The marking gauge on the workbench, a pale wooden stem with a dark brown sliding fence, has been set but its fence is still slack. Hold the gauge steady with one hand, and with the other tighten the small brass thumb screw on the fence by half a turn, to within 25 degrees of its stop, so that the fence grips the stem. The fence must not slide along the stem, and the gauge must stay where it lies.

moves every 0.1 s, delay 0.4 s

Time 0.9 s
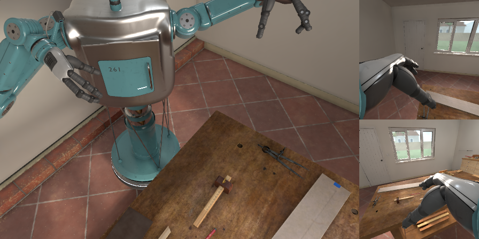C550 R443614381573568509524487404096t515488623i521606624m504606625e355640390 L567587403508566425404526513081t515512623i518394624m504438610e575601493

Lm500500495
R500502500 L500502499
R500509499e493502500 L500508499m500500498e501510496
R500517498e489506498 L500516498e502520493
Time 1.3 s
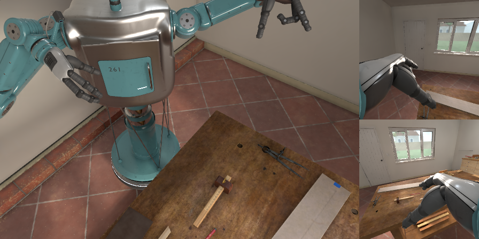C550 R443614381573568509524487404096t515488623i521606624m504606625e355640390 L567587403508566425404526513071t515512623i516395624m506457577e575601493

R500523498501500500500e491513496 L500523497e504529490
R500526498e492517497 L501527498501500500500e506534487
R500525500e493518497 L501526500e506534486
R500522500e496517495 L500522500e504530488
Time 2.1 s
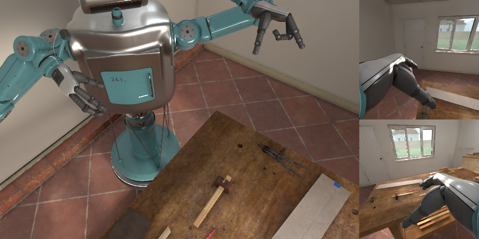C550 R444630380573568510524488404096t515488623i521606624m504606625e350649388 L567603401508567426404526513072t515512623i516395624m506457574e578620485

R500519500e499515492 L500520501e503528486
R500520501e499515491 L500519501e503528486
R500516501e501513490 L500516502e501522493
R500509502499500500500e501507492 L500510502499500500500e499513499
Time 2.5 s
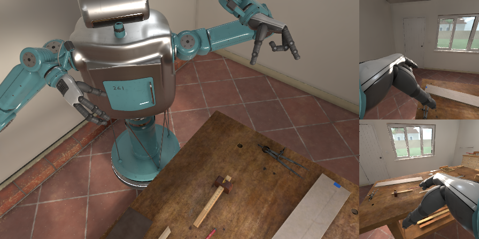C550 R444638380573568510524488404096t515488623i521606624m504606625e349657385 L567612402508567426404526513072t515512623i516395624m506457574e579632480

R500502503e500500497 L500502503e499506500
Le500501499
hold
hold
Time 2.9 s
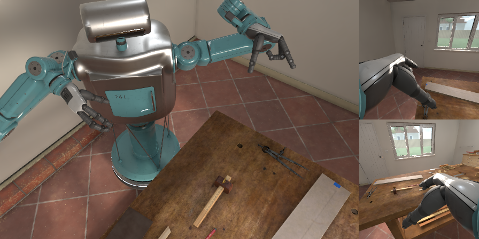C550 R444644380573568509524488404096t515488623i521606624m504606625e349662381 L567617402508566426404526513072t515512623i516395624m506457574e580642476

hold
R507504496498499500500t500504501i500496501m500496500 L499507496502501502500t500496501i499504501
R515508491496498501500t500510501i500490501m500490500 L497515490505504504500t500490501i499509501e501503499
R523513486493497502500t500511501i500488501m500488500 L496522484507506506500t500489501i500511501e500502501
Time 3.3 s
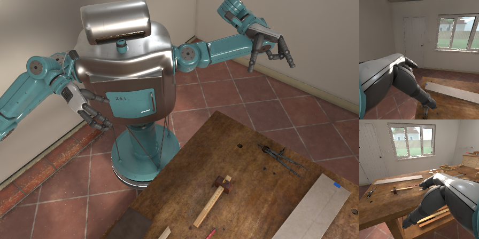C550 R444644381573568509524487404096t515488623i521606624m504606625e349661381 L567617402508566425404526513072t515512623i516395624m506457574e580642476

R528515484491496502500t500513500i500488500m500488500 L495526482508507507500t500487500i500513500e499500504
R532518482490496502500t500512500i500489500m500488500 L494531479510509508500t500488500i500513500e498497509
R536519480489496502500t500512500i500489500m500488500 L493533477511510509500t500487500i500513500e498495504
R537520479488496502500t500513500i500489500m500488500 L492534476511510508500t500486500i500513500e503505487
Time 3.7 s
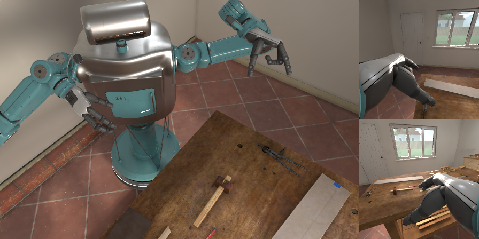C550 R449647377572569507527482405085t515497624i521596626m504598625e353664379 L566623399500571429404520519058t515504624i515404625m506457574e580643476

R537521478488496502500t500512500i500489500m500488500 L491535474510510506500t500488500i500512500e507517471
R538521478488495502500t500510500i500488500m500488500 L490534473510510504500t500490500i500512500
R538521479488495503500t500509500i500488500m500488500 L489532472510510503500t500491500i500512500e504531450
R537520479488496502500t500509500i500487500m500488500 L487531471511510500500t500491500i500510500e500527451
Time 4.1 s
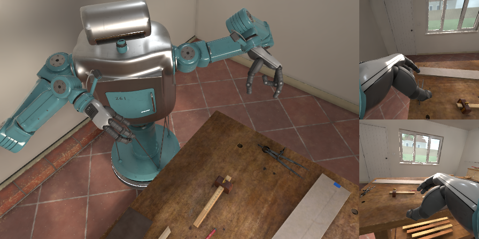C550 R464655369569573500534469411056t515511624i521582626m504583625e363669376 L562637390483580442406504534035t515488624i515420625m506457574e580643475

R537520479488496502500t500510500i500494500m500495500 L485529471512509497500t500491500i500505500e496516454
R537520479488495502500t500506500i500495500m500494500 L482526469512507493500t500499500i500503500e493507454
R537520478488495502500t500504500 L479523467512506489500t501491498i502512497m500500498e489500451
R537521478488496502500t500501499i500497499m500499499 L477520467512504486500t500497500i500502500m500500501e485494450
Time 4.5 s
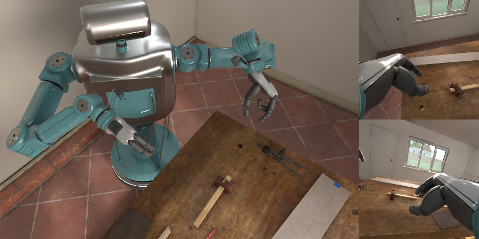C550 R480664359566575492541456421030t515523625i521567626m504568626e374674374 L557652379472587459412494548016t515476624i515434625m506457574e582655456

R537520478488496502500t501509498i500493498m500497499 L476517468512503484500t501492498i501506498m500500499e482483453
R537519478488495502500t500501500i500499500m500499500 L476516467513502484500t499502501i499495502m500500501e479473457
R537519479488495502500t500506499i500497499m500497500 L477516467513502485500t499501501i499496501e475469460
R534517481489496502500t500509498i500495499m500496499 L480517470512502488500e475475466
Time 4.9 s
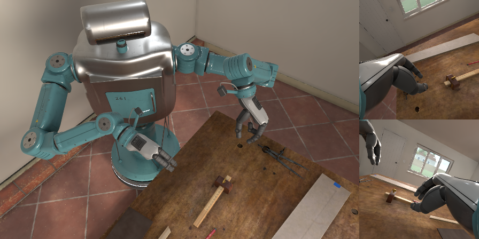C550 R496673350564576484549445432018t515530624i521562626m504563625e385677374 L549662366482596478416496554004t516469624i516442624m506457573e577655435

R529515483490497501500t499498500i500503500m500501500 L484517474510503493500e478481474
R524512486492498501500t500495501 L488515478508503497500e482486481
R518509489494498501500 L491512483506502499500e486491486
R512505493t500497501i500502501 L494508489504502500500e491493492
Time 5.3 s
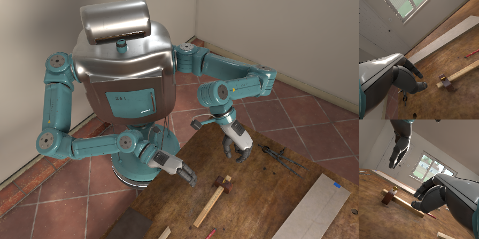C550 R511681341562575476555436446008t516536623i521558624m504560625e397677375 L540669353503600498418504557007t515469625i516438625m506457574e567644417

R507503495498499500500e507495500 L496505493e495495496
R504501497e503495499
L499501500500500500500
hold
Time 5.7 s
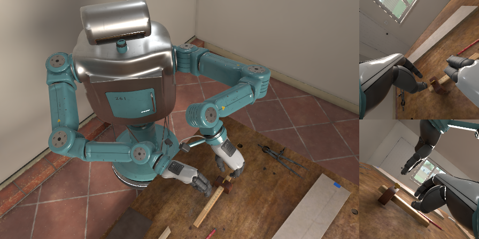C550 R520685336562573471558433454016t515532624i521562625m504562625e405677376 L536674345506599508420500560007t515469625i515437625m506457574e560639411

L500500500
R500501500 L500501500
R501504499 L500505500
R502508498 L499509500e502498503
R503512497 L499513501e501497502
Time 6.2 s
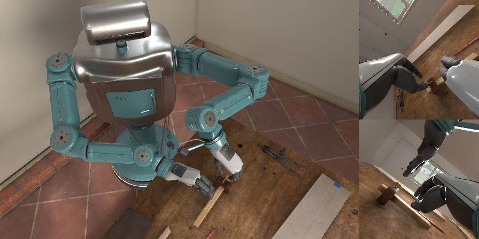C550 R521685335562573470558432455016t515531624i521562626m504562625e406675376 L535674345506599508420500560007t515469625i515437625m506457574e560639410

R503514497 L500515501e501500501
R503515498e506515507 L501515501e502504501
R503513499e506517508 L501513501
R502509500e505513507 L500510501
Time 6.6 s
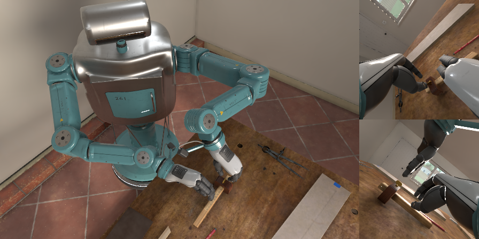C550 R521688334562573471558432455016t515531624i521562626m504562625e407677377 L535678345506599508420500560007t515469625i515437625m506457574e560638411

R501507500e503509505 L500507500
R501505500e502506504 L500505500
hold
R501503500 L501502500
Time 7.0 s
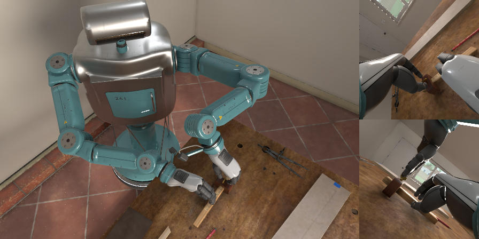C550 R523694334562573471558432455016t515531624i521562626m504562625e409682379 L535684345506599508420500560007t515469625i515437625m506457574e561640411

L501501500
hold
Rm500499501
Rt500503500i500496500m500501501
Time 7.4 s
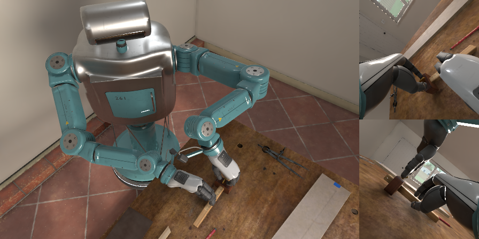C550 R523695334562573470558432455016t515531624i521562626m504563625e410684380 L535685345506599508420500560007t515469625i515437625m506457574e561641411

Rt500505500i500494500
Rt500505500i500498500m500501500
Rt500505500i500500499
Rt500504500
Rt500504500
R500505500t500504499i500495499m500498500
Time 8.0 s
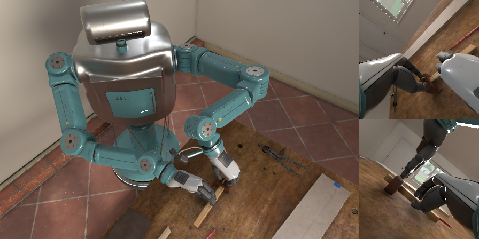C550 R523695334562572470558432455012t515536624i521561626m504564625e410684380 L535685345506599508420500560007t515469625i515437625m506457574e561641411

R500507500t500505498i500493499m500497499
R500508500
R501509499
R501510499
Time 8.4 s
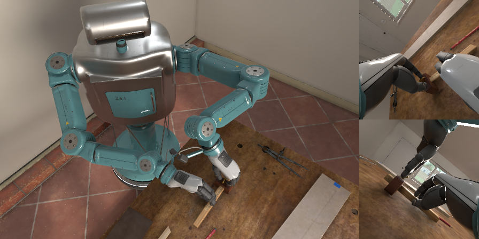C550 R523695334562572470558432455010t515539624i521562626m504565626e410684380 L535685345506599508420500560007t515469625i515437625m506457574e561641411

R501511499
R501512499
hold
hold
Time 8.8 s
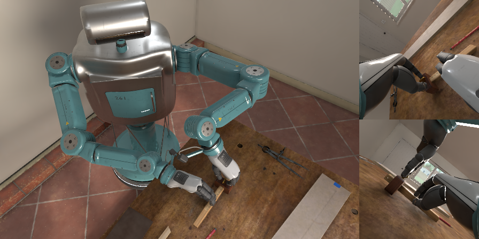C550 R523695334563572470557431456008t515540624i522562626m504565625e410685381 L535685345506599508420500560007t515469625i515437625m506457574e561641411

hold
R501512499e504508505 Lt500493500i500505500
Re504508505 L501501499
Lt500493500i501505500
L501501499500501500500t500494500i501506500
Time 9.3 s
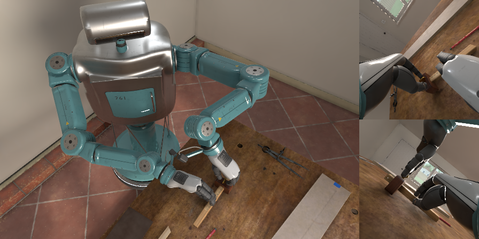C550 R522695334563571470557431456008t515541623i522562626m504565626e410685381 L535685345506599508420500560007t515469625i515437625m506457574e561641411

L501501499501505500500t500494500i501505500
R501513499 L501501499501510501500i500506500
L500501499501516502500t500495498i500504498
L501501499501521502500t501490496i502510496m500500498
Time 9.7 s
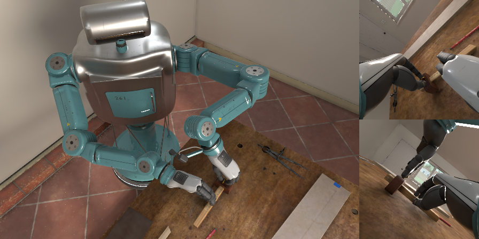C550 R522695334564571470557430456008t515541623i522563626m504565626e410687382 L535685345506599508420500561000t515462625i516443626m506457574e561641411

L501501499502523502500t502485494i503515494m500500497
L500501499502523502500i503515494m500500497
L500501498501523503500i502515494m500500497
L500501498501523503500m500500497e510500515
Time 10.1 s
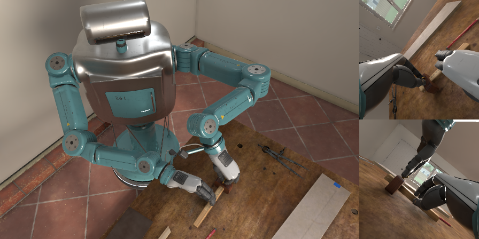C550 R522695334564571470557430456008t515541623i522563626m504566626e410687382 L535685345506599508432498574000t515459625i516445626m506457574e565642415

L500501499502523502500m500500497
L500500499502523502500t502485494m500500497
L500501499502523503500
L500501499502523503500m500500497
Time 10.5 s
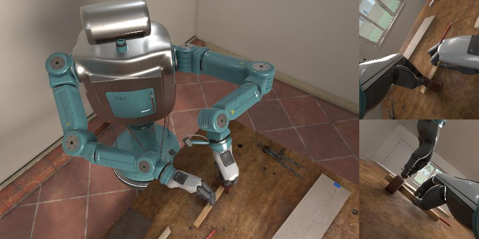C550 R522695334564571470557430456008t515541623i522563626m504566626e410687382 L535685345506599508461495592000t515458624i516446625m506457570e570643422

L500501499502523502500
L500501499501523502500m500500497
L499501499502523503500
L499501499502523503500
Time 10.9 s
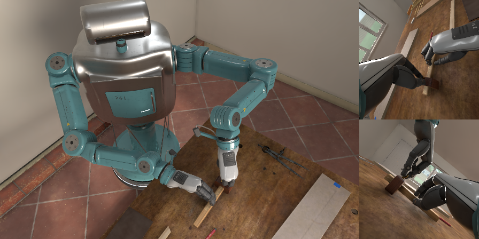C550 R522695334564571470557430456008t515541623i522563626m504566626e410687382 L535685345507599509495492600000t515458624i516446626m506456567e572645426

L499501499502524502500m500499498
L499501499502524502500
L499501499502523502500
L499501499502523502500e495500491
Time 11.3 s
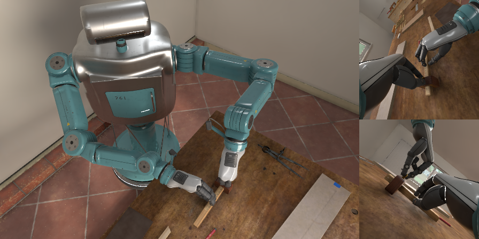C550 R522695334564571470557430456008t515541623i522563626m504566626e410687382 L535685345506599508533490594000t514458624i516446625m506456564e573647427

L499501500502523502500
L499501500502524502500
L499501500503524502500
L499501500503523502500
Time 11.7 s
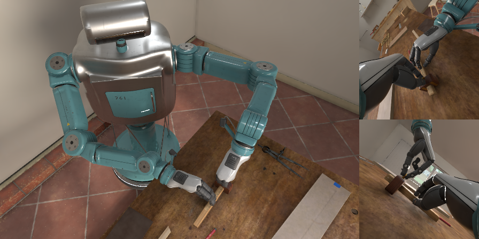C550 R522695334564571470557430456008t515541623i522563626m504566626e410687382 L536685345506599508560490580000t515459624i516446625m506455562e572648424

L499501500503523502500
L499501500503524502500
L499501500503524502500
L499501500502524502500
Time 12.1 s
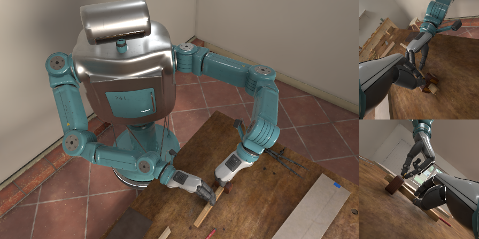C550 R522695334564571470557430456008t515541623i522563626m504566626e410687382 L536685345506600508583490554000t515459624i516446625m506455562e568649419

L499501501502524502500
L499501501502523501500
L499501501502523501500e479494480
L499500501502524501500
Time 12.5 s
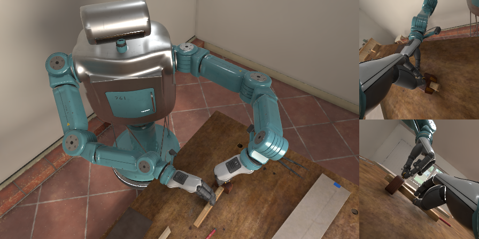C550 R522695334564571470557430456008t515541623i522563626m504566626e410687382 L536685345506600508597493523000t515459624i516446625m506455562e562650411

L499500501500524500500
L499500501499524500500
L499500502498524500500t503484494i502512495
L499500502498524499500e486492493
